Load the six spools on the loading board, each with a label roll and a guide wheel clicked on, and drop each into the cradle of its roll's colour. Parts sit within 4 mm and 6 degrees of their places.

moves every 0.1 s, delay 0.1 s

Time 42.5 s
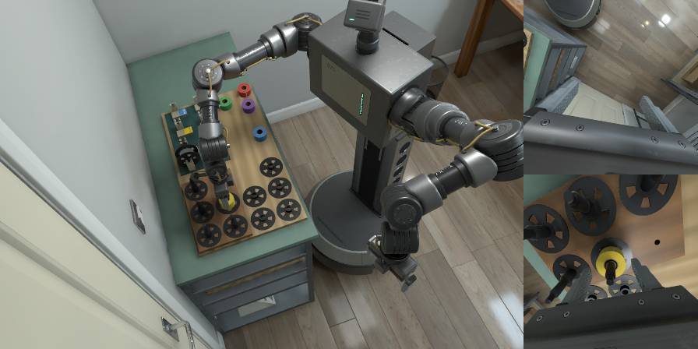C558 R426853449495600495479504598071e426755508 L551788348500600500561500421110e603700379

R506484500491486510500
R509486502490486510497
R512490502490486510500
R512495503491486510500
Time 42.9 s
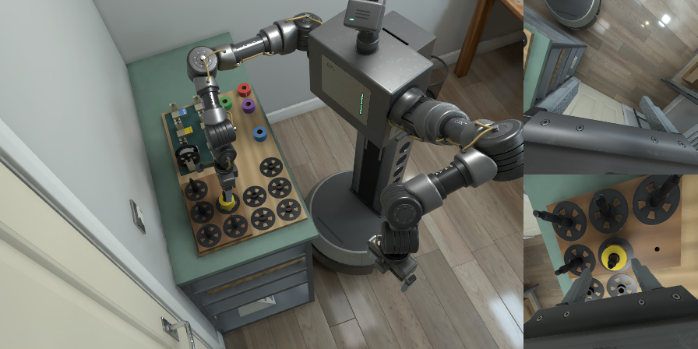C558 R429846449484597480460512591068e423750515 L550788348500600500561500421110e603700379

R513502503491486510494e496501509
R513507503491487510488
R513510503490487510500
R514511504490486510495
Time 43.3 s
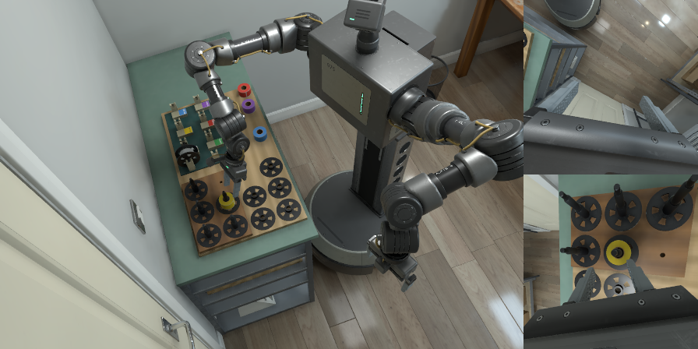C558 R434847450476590464441516579056e421753519 L551788348500600500561500421110e604700379

R514511504490486510500
R514511504491486510494
R514511504491486511500
R515510504490486511496
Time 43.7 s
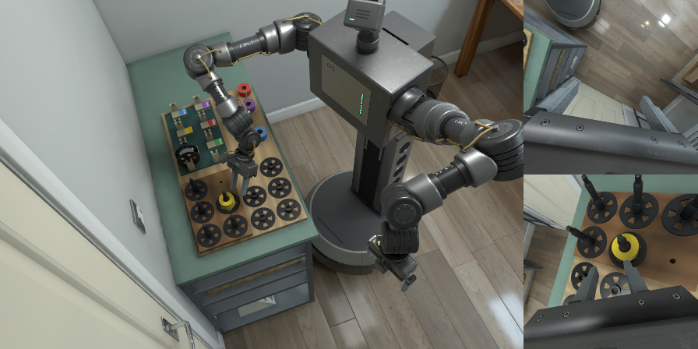C558 R440852451472580447424516564045e418763526 L550788348500600500561500421110e604700379

R515509505490486510500
R515509505490486510500e497544542
R516508505490486510500e501549545
R516507505490486510500e507555546
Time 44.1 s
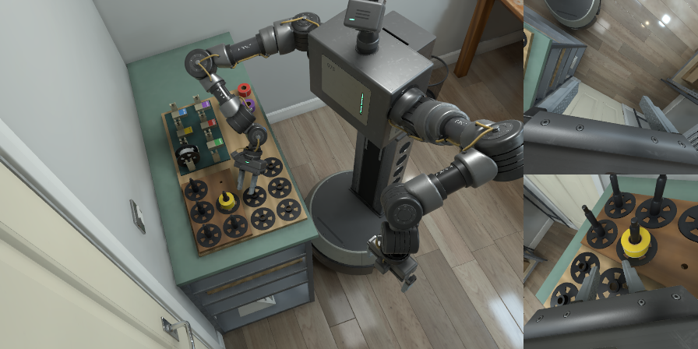C558 R447856453474568432412511545041e417780541 L550788348500600500561500421110e604700379

R511509504490486510500e513556545
R506511502490486511500
R501511501490489510500
R501508500492491507500
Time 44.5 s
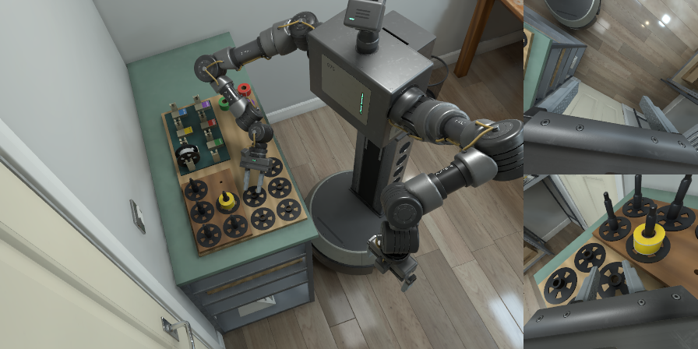C558 R451860455479555419404503527041e421798555 L551788348500600500561500421110e604700379

R501505500
R500502499498497502500
hold
hold
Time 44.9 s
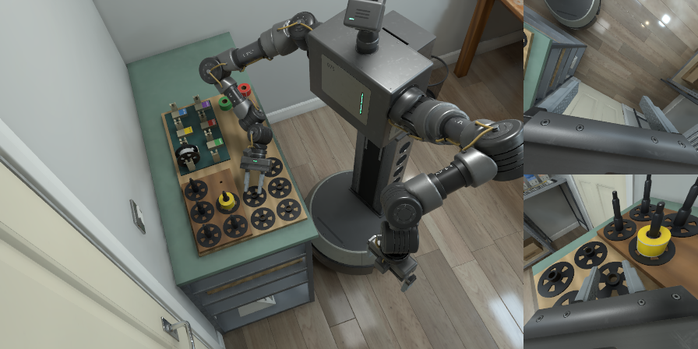C558 R451862455482550415402499521041e422800557 L550788348500600500561500421110e604700379

hold
R501507499500500499500
R501514499
R501517499500500499500
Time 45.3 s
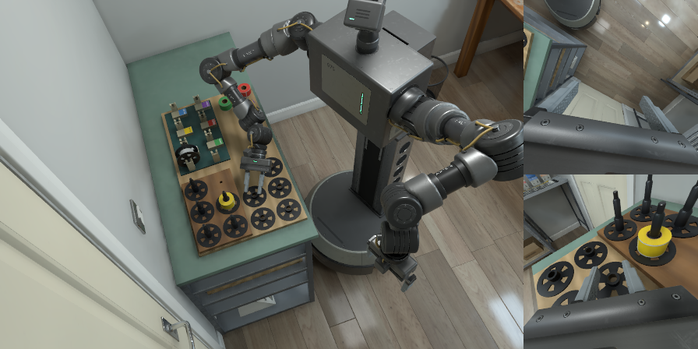C558 R451864455482550415402500520041e423802557 L551788348500600500561500421110e604700379

R501514499
R501509500
hold
hold
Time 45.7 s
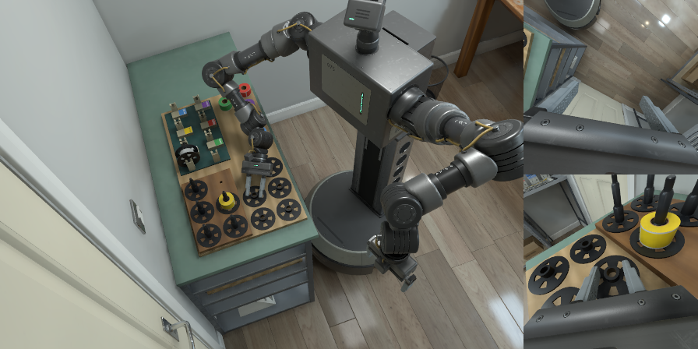C558 R451868454483550415402500520041e424804556 L550788348500600500561500421110e604700379

R500500500500500500473
hold
hold
hold
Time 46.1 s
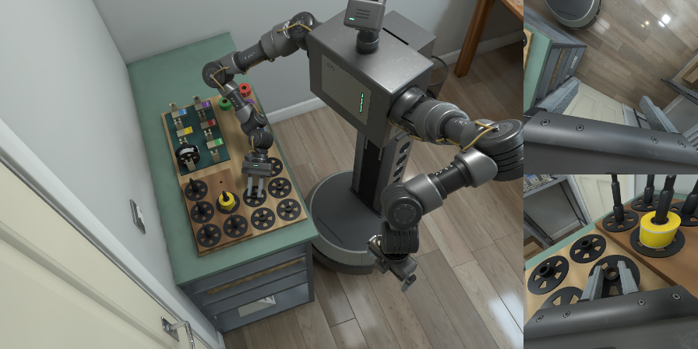C558 R451868454482550415402500520026e424804556 L551788348500600500561500421110e604700379

hold
hold
R500490500500501500500
R499479500500502500500
R495466499500504500500e491482501
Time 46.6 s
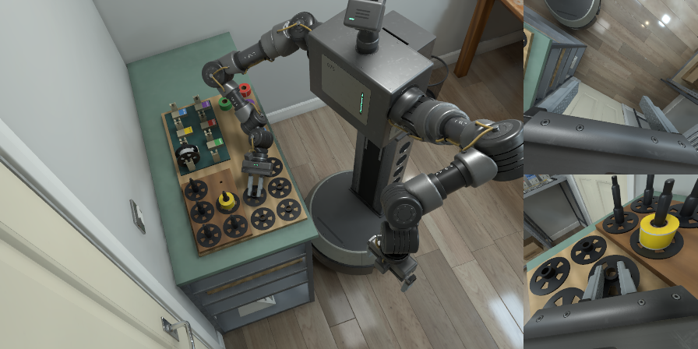C558 R451865455481550415402500522025e424803557 L550788348500600500561500421110e604700379

R491457498500506500500e490477498
R486452496500508500500e488470497
R480452494500509500500e487464495
R474454493500509500500e486455492
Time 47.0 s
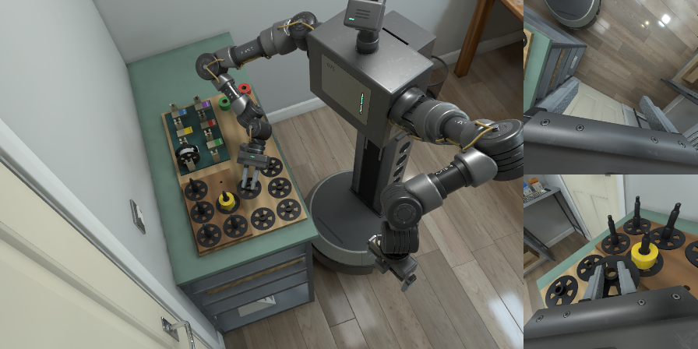C558 R446846453473550418405500532025e419791556 L551788348500600500561500421110e604700379

R470457491500509500500e487449489
R466459490500510500500e489442486
R465468490500510500500e493446482
R467492492500511500500e497473484
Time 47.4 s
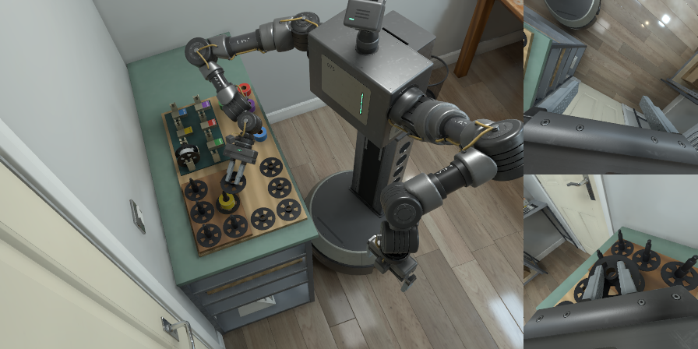C558 R433830449462549422410500544025e415770551 L550788348500600500561500421110e603700379

R473517494500511500500e501507487
R484528497
R493523499500503500500
R499513500
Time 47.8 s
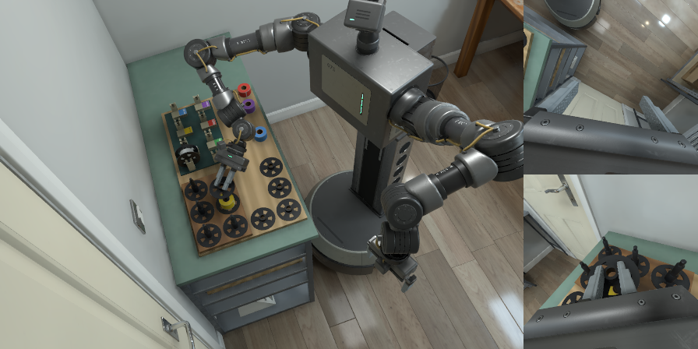C558 R425838447454550426415500553025e415774547 L550788348500600500561500421110e604700379

hold
R501501500
R501501500
hold
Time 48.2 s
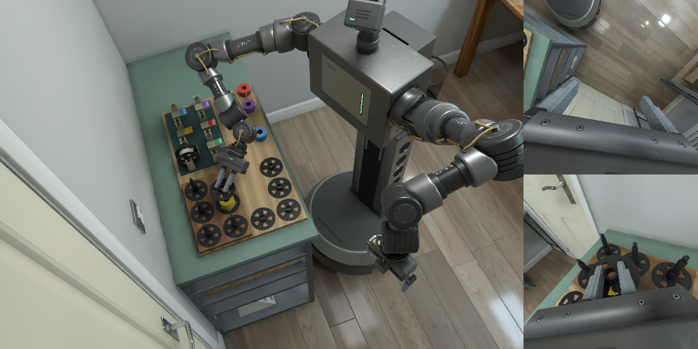C558 R425839447454550426415500553025e415776547 L551788348500600500561500421110e604700379

hold
hold
hold
hold
R500506500500500499500
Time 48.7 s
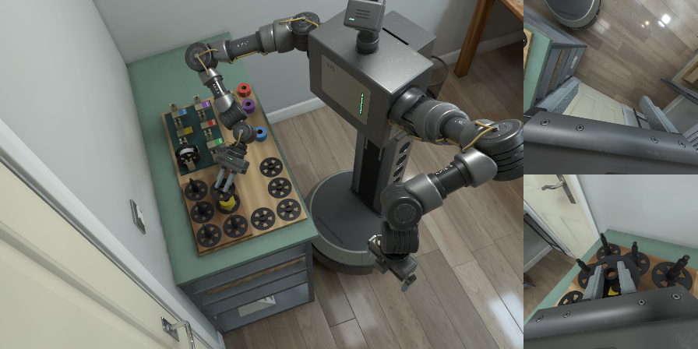C558 R425839447454550426415500553025e415776547 L551788348500600500561500421110e604700379

R500513500
R500517500
R500517500
R500519500
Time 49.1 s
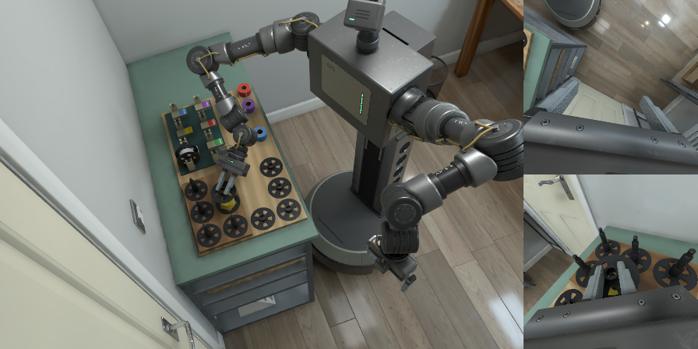C558 R425845447455550426415501553025e416781547 L550788348500600500561500421110e604700379

R500522500
R499524501501500500500
R500523501e505519502
R500520501502500499500e505517503
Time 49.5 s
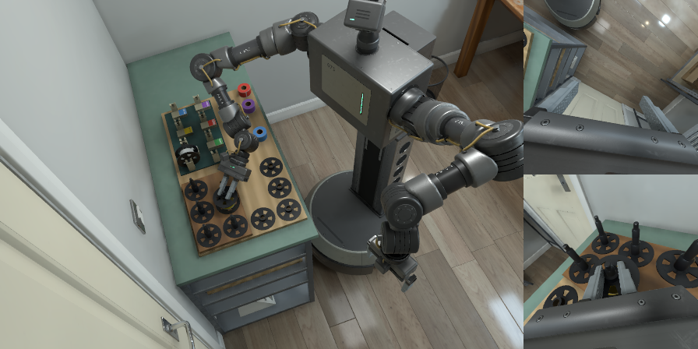C558 R425853447455550426415501553025e418786546 L551788348500600500561500421110e604700379

R499519501503500499500
R499524502504500498500
R499529502506500497500
R499528502
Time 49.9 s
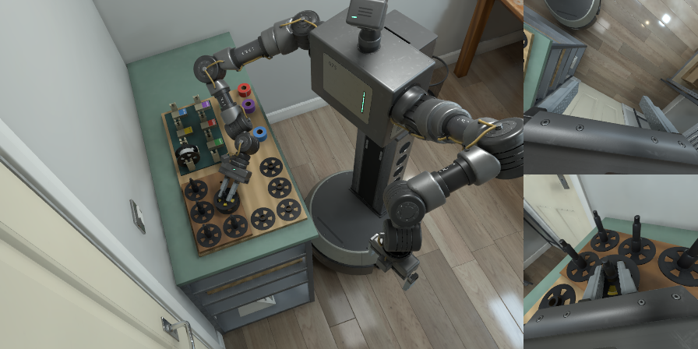C558 R425856447455550426415501553025e419790546 L552787349499600500561500421110e604700379

R499526502
R496504498500500500500
hold
hold
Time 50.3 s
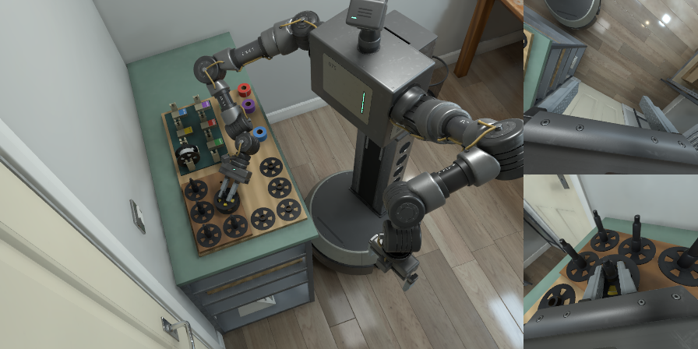C558 R425856447455550426415501552025e419791547 L551788348500600500561500421110e604701379

R496504498
hold
R497503498
R497502499
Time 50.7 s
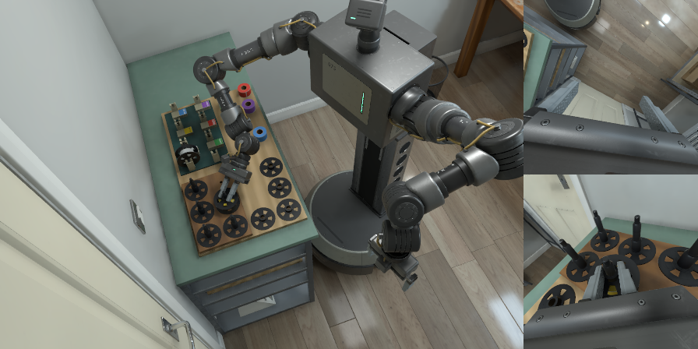C558 R425856446455550426415501553025e419791546 L551787349500600500561500421110e604700379

R498501499
hold
R499500500
R499499500
R498495502
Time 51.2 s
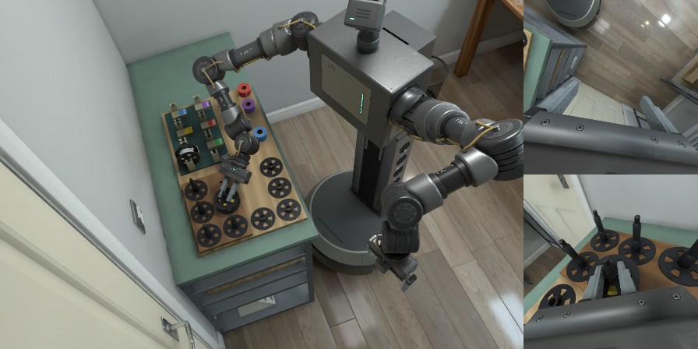C558 R425855446455550426415501553025e419790546 L551788348500600500561500421110e604700379

R498493502
R498494502
R499495502
R499497502501501501500
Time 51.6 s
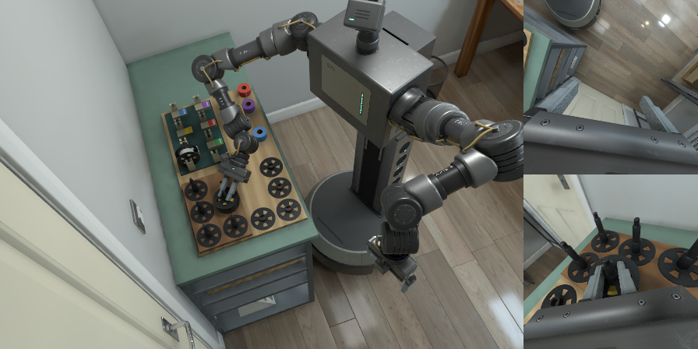C558 R425854447456551426415502552025e418789547 L551788348500600500561500421110e604700379

hold
hold
R498490502500502500500
R498481503499503497500 L500500501
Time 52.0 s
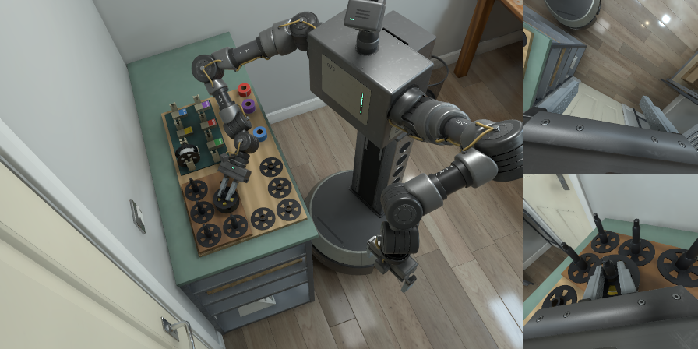C558 R425854447455551426415502553025e418789547 L551788348500600500561500421110e604700379

R494475508498507493500
R492476514497510488500
R487478520497512486500
R484483524497513486500e496478520
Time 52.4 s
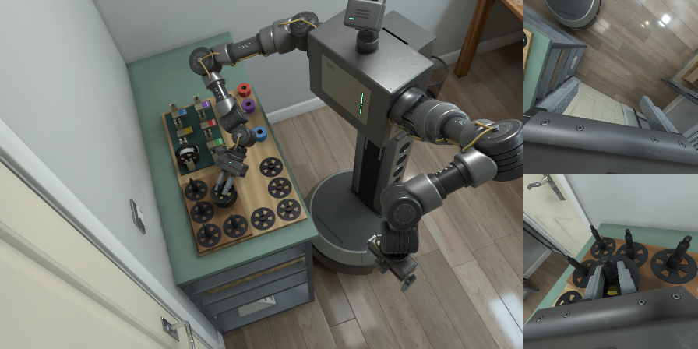C558 R423845450454553429421511560025e417783552 L550788348500600500561500421110e603700379

R482486527496513486500e497477522
R482487527496513485500e498478522
R482488528496513485500e499480524
R482489528496513485500
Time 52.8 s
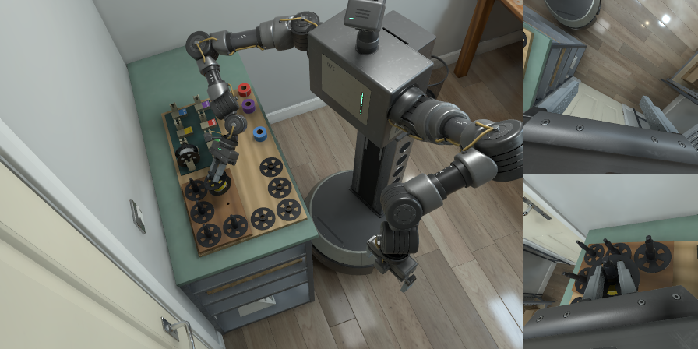C558 R415838461453560435439531573025e415773563 L550788348500600500561500421110e604700379

R482491529496513485500
R482492529497513485500
R482492529497513486500
R482493529496513486500
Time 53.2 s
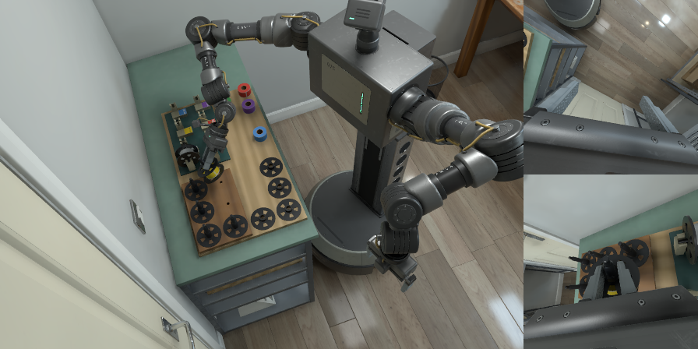C558 R407835473455567441461545580025e417766574 L550788348500600500561500421110e604700379

R482494529496513486500
R482493529496513485500
R482493530496513485500
R483494529496513486500e509490524
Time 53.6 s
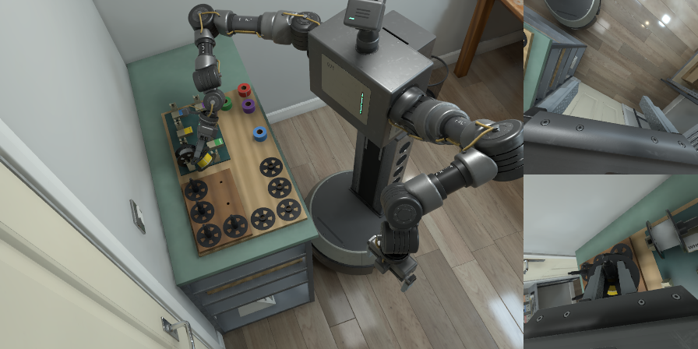C558 R401832484458572444484554582025e419764583 L550788348500600500561500421110e604700379

R483494529496512486500
R483494529496512486500
R483494530497513485500
R483494529497513485500
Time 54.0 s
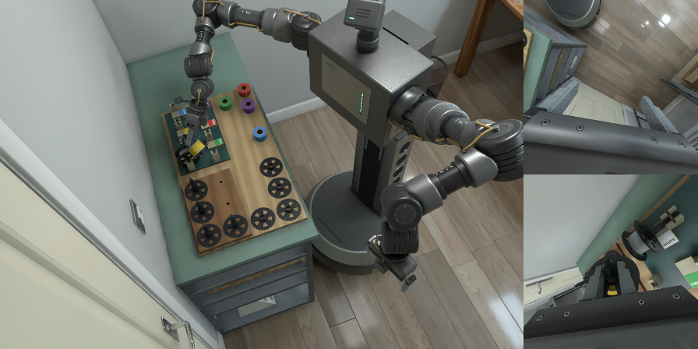C558 R393830497465578448513560579025e424760595 L550788348500600500561500421110e604700379

R484494529496513486500
R484494530496513486500
R484495529496512486500
R484497528496512486500
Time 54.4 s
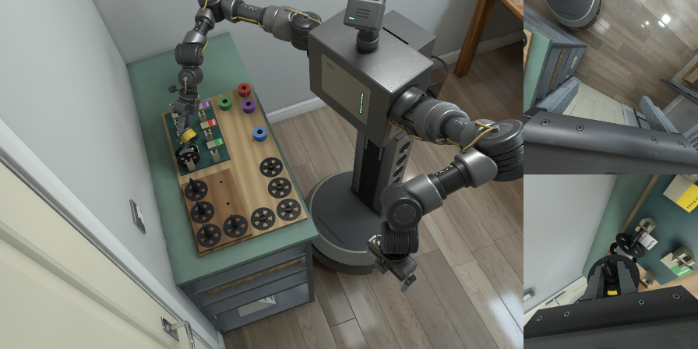C558 R386827509472581449540558571025e428760602 L550788348500600500561500421110e604700379

R485500527496513486500
R485503527497513485500
R486507526497513485500
R487511525496513486500
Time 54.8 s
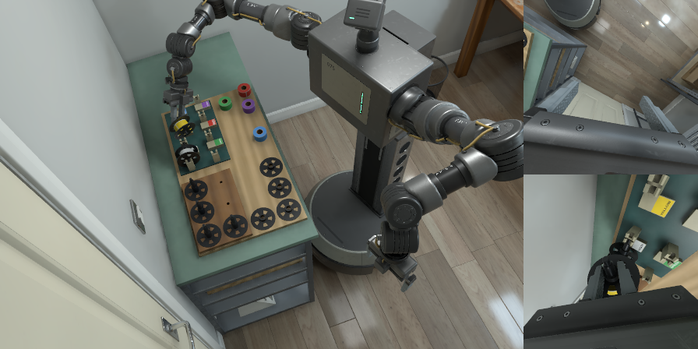C558 R380828520480584450563550559025e429760605 L550788348500600500561500421110e604700379

R488515524496513486500
R488518523496512486500
R490522520496513486500
R493525515497512487500
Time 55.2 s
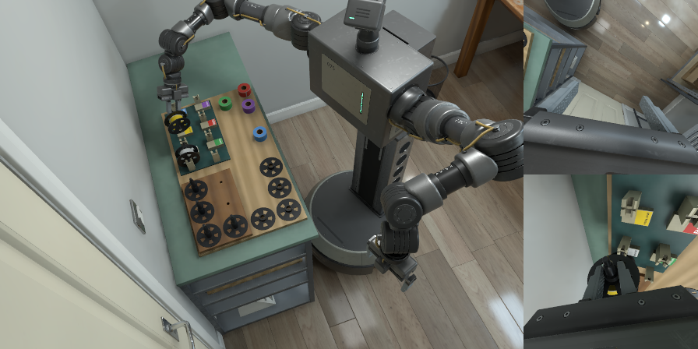C558 R374834530488584448581539544025e430763605 L550788348500600500561500421110e604700379

R497530509497510489500e494507493
R499533504498507492500e495508492 Le500501500
R501530501499504496500
R501523500
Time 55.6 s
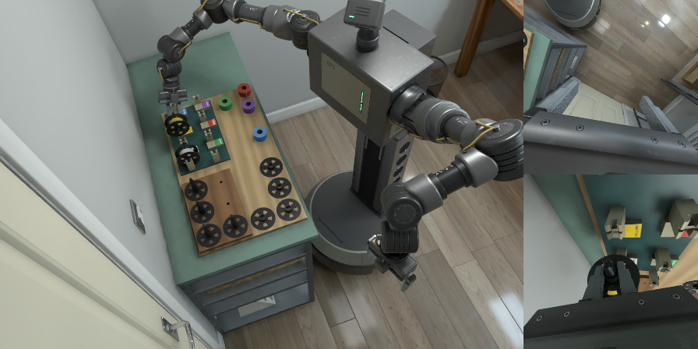C558 R373847533493584446591527531025e428766602 L550788348500600500561500421110e604701379

R500512500
R500506501
R500501500
R501500500
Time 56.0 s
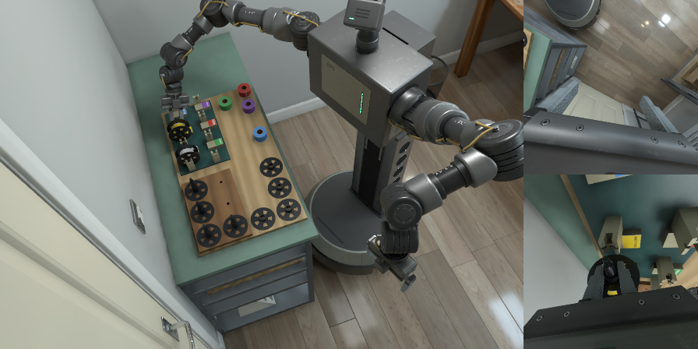C558 R373852533493584446591527531025e427768601 L550788348500600500561500421110e604700379

hold
hold
hold
R502505499499500500500
R503510497
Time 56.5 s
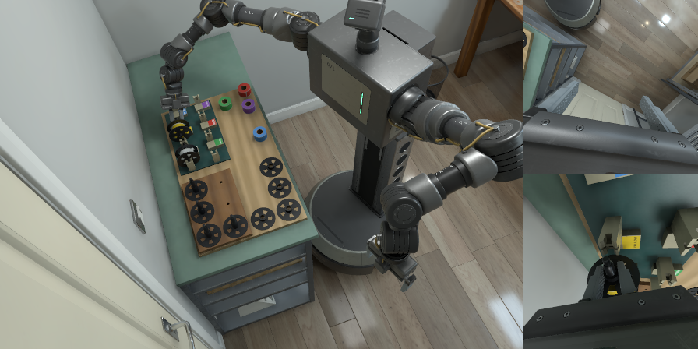C558 R373853533493584446591527531025e428768601 L550788348500600500561500421110e604700379

R502512498499500499500
R501510499
R500510500
R500509500
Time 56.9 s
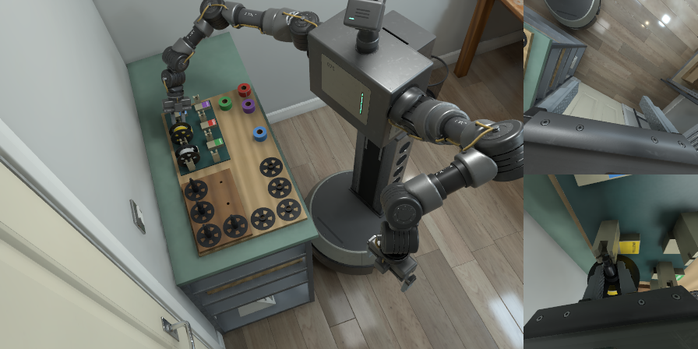C558 R374858532494583445591527530025e427770600 L550788348500600500561500421110e604700379

hold
R501501500
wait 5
R501499500
hold
hold
